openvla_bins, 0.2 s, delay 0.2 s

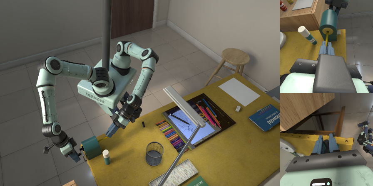R -334 340 1020, 33 77 55, -48 -36 80, 21. L -166 222 1045, -61 79 -1, -48 -37 80, 7. Camera 1015, 2 -68 -73

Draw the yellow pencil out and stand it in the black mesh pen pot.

119 122 120 128 128 128 137 139 123 132 128 128 128 0
